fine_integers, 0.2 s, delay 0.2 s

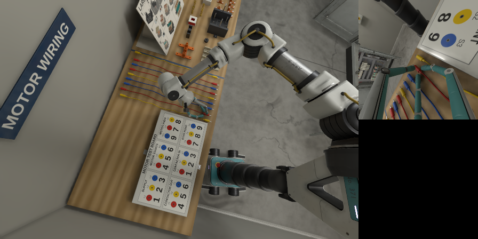R 349 -328 19, -74 20 -64, 62 -16 -77, 20, tips 0 -16 200, 14 8 200, -14 8 200. Base. Camera 565 -60 847, -10 -25 -96, -99 -7 12
34862,-32792,1871,-18734,-14395,6716,1981,0,-1636,19979,1410,781,19981,-1443,788,19981,0,0,0

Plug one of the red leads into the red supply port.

34551,-32816,1239,-18852,-14320,6739,2078,0,-1652,19984,1452,958,20003,-1384,925,19965,-1,2,-1
